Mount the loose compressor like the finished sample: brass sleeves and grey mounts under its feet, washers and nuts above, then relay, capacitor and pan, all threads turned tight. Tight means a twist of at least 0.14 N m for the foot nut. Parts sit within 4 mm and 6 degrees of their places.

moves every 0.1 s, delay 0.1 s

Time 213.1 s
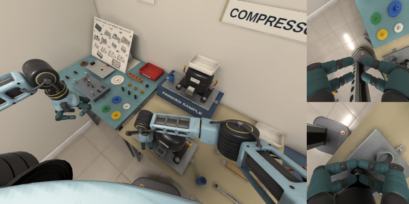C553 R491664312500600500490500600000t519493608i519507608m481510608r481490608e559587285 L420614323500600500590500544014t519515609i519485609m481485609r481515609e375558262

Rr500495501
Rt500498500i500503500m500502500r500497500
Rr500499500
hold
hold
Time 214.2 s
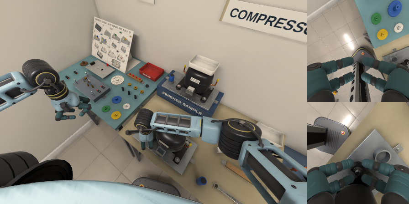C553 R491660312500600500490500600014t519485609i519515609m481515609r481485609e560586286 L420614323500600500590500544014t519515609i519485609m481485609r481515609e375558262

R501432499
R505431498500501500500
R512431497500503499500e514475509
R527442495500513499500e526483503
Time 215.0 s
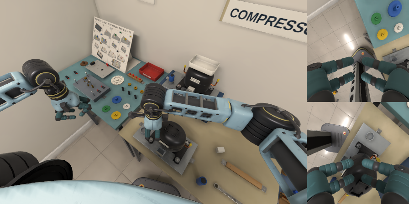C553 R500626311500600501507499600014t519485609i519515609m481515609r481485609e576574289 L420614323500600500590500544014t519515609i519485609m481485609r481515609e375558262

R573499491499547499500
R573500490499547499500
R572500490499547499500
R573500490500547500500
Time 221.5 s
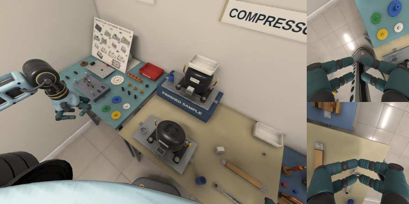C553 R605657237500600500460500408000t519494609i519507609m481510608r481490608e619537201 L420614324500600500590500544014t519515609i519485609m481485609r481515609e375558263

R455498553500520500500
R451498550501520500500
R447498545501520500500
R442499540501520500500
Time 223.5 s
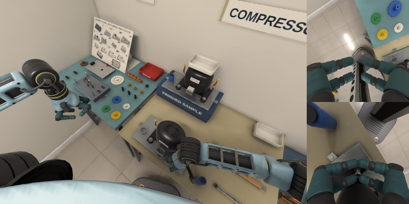C553 R530661284501600500404501471000t519494609i519507609m481510608r481490608e601594259 L420614323500600500590500544014t519515609i519485609m481485609r481515609e375558262

hold
R500501497
R500503496
R500506497
R501507498
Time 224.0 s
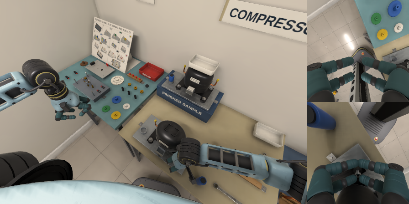C553 R530662284500600500404500471000t519494609i519507609m481510608r481490608e601594258 L420614323500600500590500544014t519515609i519485609m481485609r481515609e375558262

hold
R501503499
Rr500502499
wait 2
Rt500500499i500499499m500499499
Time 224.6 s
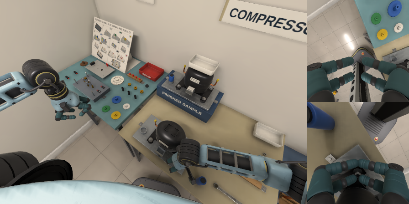C553 R530664283500600500404500471000t519494609i519507609m481509608r481490608e600595258 L420614323500600500590500544014t519515609i519485609m481485609r481515609e375558262

R500500499t500497500i500503500m500502500r500499500
R500499499t500493501i500507501m500505501r500496501
Rt500492500i500508500m500506501r500495500
Rt500494500m500504501r500496501
Ri500503500r500498500
hold
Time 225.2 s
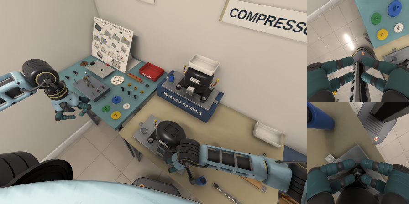C553 R530664283500600500404500471012t519486609i519514609m481514609r481486609e600595258 L420614323500600500590500544014t519515609i519485609m481485609r481515609e375558262

R501500499
hold
R501501499
R503497499e503495502
R507489499500501501500
R520486500500502501500
R538490501500503500500
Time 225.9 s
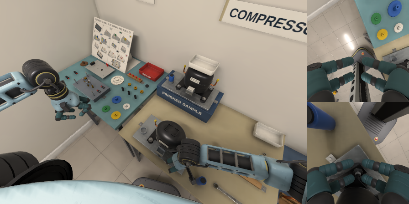C553 R531663283500600500404500471014t519485609i519515609m481515609r481485609e601594258 L420614323500600500590500544014t519515609i519485609m481485609r481515609e375558262

R555496503500504500500
R565500503500505500500
R569501504500506500500
R571502504500506500500
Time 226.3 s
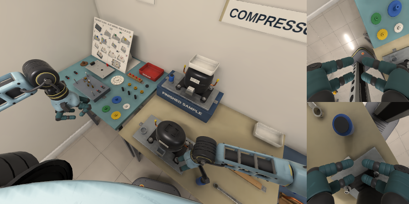C553 R545661284500600500403500475014t519485609i519515609m481515609r481485609e611587251 L420614323500600500590500544014t519515609i519485609m481485609r481515609e375558262

R571502504500506500500
R571502504500506500500
R571502504500506500500
R571502504500506499500
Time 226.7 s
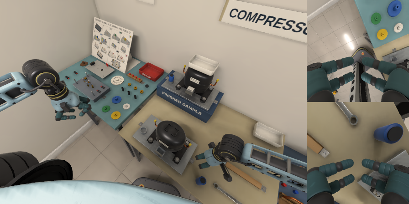C553 R567661286499600500402499481014t519485609i519515609m481515609r481485609e620577239 L420614323500600500590500544014t519515609i519485609m481485609r481515609e375558262

R571502504500505499500
R571502504501505499500
R572502504501506499500
R572502504501506500500
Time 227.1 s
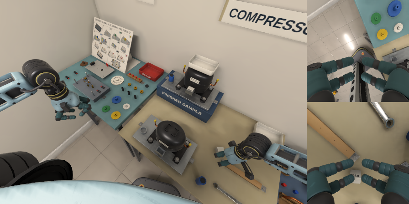C553 R589662287499600500401499487014t519485609i519515609m481515609r481485609e624569231 L420614324500600500590500544014t519515609i519485609m481485609r481515609e375558262

R572501504500506500500
R571501504500506499500
R571501504501506499500
R571502504501506499500
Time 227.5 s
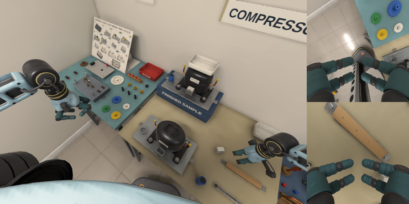C553 R612663289499600500400499494014t519485609i519515609m481515609r481485609e625565227 L420614324500600500590500544014t519515609i519485609m481485609r481515609e375558262

R570502504501505499500
R569502504500505499500e499504512
R560505503500505499500
R544510502
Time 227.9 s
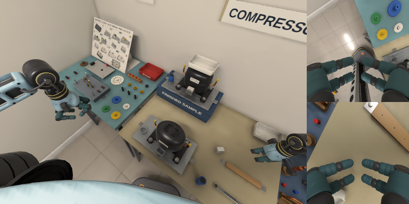C553 R634664290499600500400499500014t519485609i519515609m481515609r481485609e624565228 L420614324500600500590500544014t519515609i519485609m481485609r481515609e374558262

R526512501
R512509500
hold
R501502499
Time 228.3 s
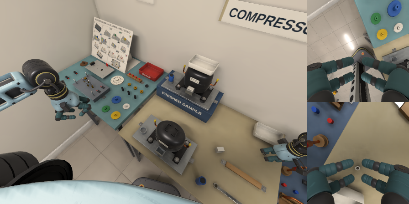C553 R646667290499600500400499503014t519485609i519515609m481515609r481485609e623568232 L420614323500600500590500544014t519515609i519485609m481485609r481515609e374558262

hold
hold
hold
R500507500500496500500
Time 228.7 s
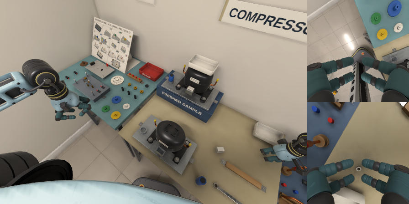C553 R646667291500600500400500503014t519485609i519515609m481515609r481485609e623568233 L420614323500600500590500544014t519515609i519485609m481485609r481515609e374558262

R500514500500492500500
R499519500500492500500
R499519500500494500500
R500514499
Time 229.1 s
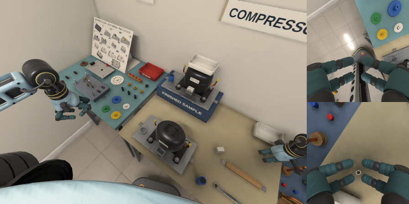C553 R646672291500600500400500496014t519485609i519515609m481515609r481485609e623570234 L420614323500600500590500544014t519515609i519485609m481485609r481515609e374558262

hold
hold
R499500499
hold
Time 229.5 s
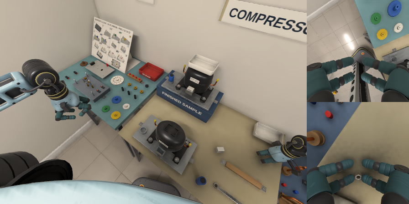C553 R646675291500600500400500494014t519485609i519515609m481515609r481485609e622572236 L420614323500600500590500544014t519515609i519485609m481485609r481515609e374558262

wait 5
Rt500505500i500495500m500495500r500505500
hold
Rt500505500i500495500m500495500r500505500
Rt500505500i500495500m500501500r500499500
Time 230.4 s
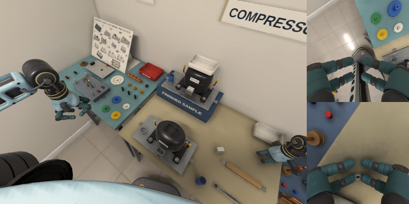C553 R646675291500600500400500494008t519488609i519512609m481512609r481488609e622572236 L420614323500600500590500544014t519515609i519485609m481485609r481515609e374558262

Rt500505500i500495500m500501499
Rt500505500i500495500
Rt500500499i500499499m500497498r500503498
Ri500499498m500496498r500504498
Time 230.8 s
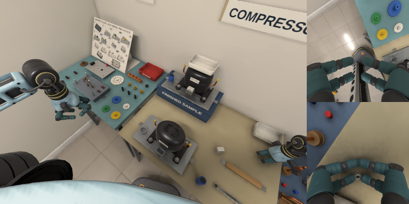C553 R646674291500600500400500494000t519493609i519507609m481513609r481487609e622572236 L420614323500600500590500544014t519515609i519485609m481485609r481515609e374558262

Rt500500499
Rt500502499i500497498m500495498r500505498
R499494499i500497498m500495498r500505498
R499484499i500499499m500497499r500503499
R500469500t500501500
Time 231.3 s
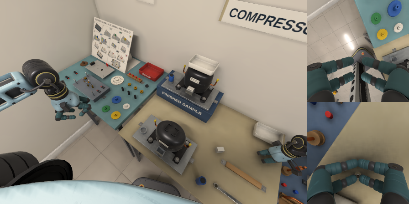C553 R646674291500600500400500494000t519493608i519506608m481510608r481490608e622572236 L420614323500600500590500544014t519515609i519485609m481485609r481515609e375558262

R499451500
R491441503500495500500
R477441507500487500500
R461453513500476500500
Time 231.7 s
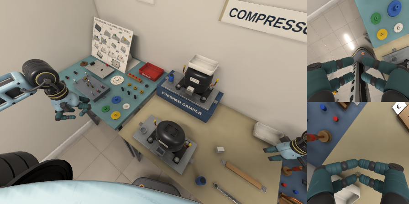C553 R645662291500600500400500493000t519494609i519507608m481510608r481490608e624565230 L420614323500600500590501544014t519515609i519485609m481485609r481515609e374558262

R446470519500467500500
R437485523500460501500
R432494524500458501500
R430498525500457501500
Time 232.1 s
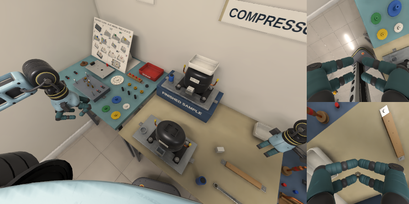C553 R629650298500600500409500458000t519494609i519507608m481510608r481490608e625561228 L420614324500600500590500544014t519515609i519485609m481485609r481515609e374558262

R430499525500457500500e495512528
R430499525500456500500
R430499525500456500500
R430499525500457500500
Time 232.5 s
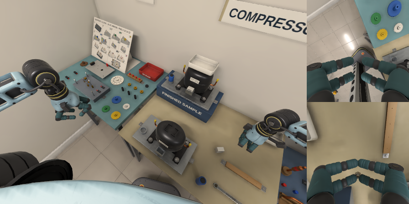C553 R607650306500600500439500421000t519494609i519507608m481510608r481490608e624565236 L420614323500600500590500544014t519515609i519485609m481485609r481515609e374558262

R430499525500457500500
R430498525501457501500
R430499524501457501500
R430499524501457500500
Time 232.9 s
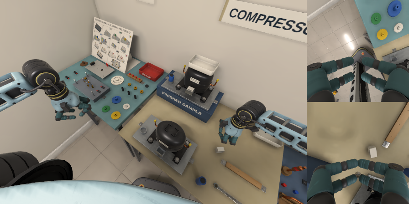C553 R587650313500600500476500403000t519494609i519507608m481510608r481490608e619571249 L420614323500600500590500544014t519515609i519485609m481485609r481515609e375558262

R430499525501457500500e469511549
R430499525500457500500
R431498525500457500500
R431498525500457500500
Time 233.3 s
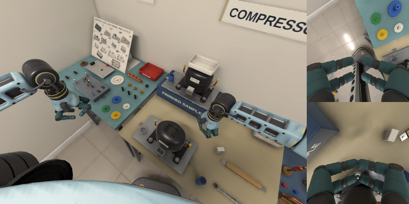C553 R562650323500600500529499404000t519494609i519507608m481510608r481490608e610575264 L420614323500600500590500544014t519515609i519485609m481485609r481515609e375558262

R431498525501457500500
R431499524501457500500
R431499524501457501500
R431499524501457501500
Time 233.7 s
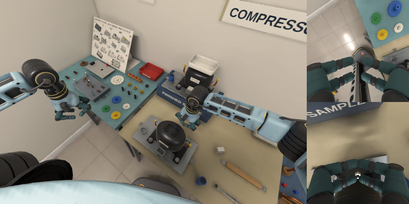C553 R540649331501600499570499428000t519494609i519507608m481510608r481490608e596577278 L420614323500600500590500544014t519515609i519485609m481485609r481515609e375558261

R431498525501457501500
R437505520501460500500
R447518510501466500500
R463528501501475500500
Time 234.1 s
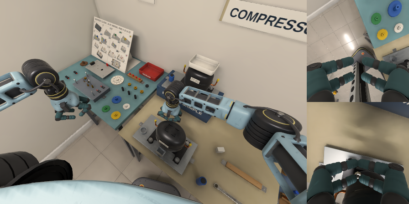C553 R519650339500600499594499467000t519494609i519507608m481510608r481490608e576577288 L420614323500600500590500544014t519515609i519485609m481485609r481515609e375558261

R480533495
R493528494501493501500
R499518495
hold
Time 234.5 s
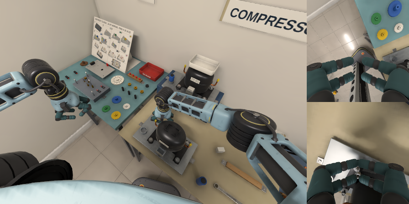C553 R512660338500600499599499484000t519494609i519507608m481510608r481490608e565580289 L420614323500600500590500544014t519515609i519485609m481485609r481515609e375558262

hold
hold
hold
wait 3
R502499499
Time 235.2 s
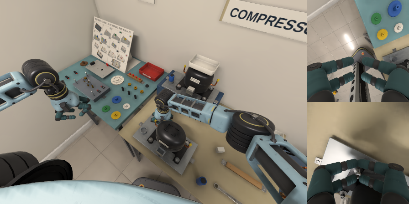C553 R512661338500600500599500484000t519494609i519507608m481510608r481490608e565581288 L420614323500600500590500544014t519515609i519485609m481485609r481515609e375558261

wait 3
R501502498
R501505497
R501507497
R500507498
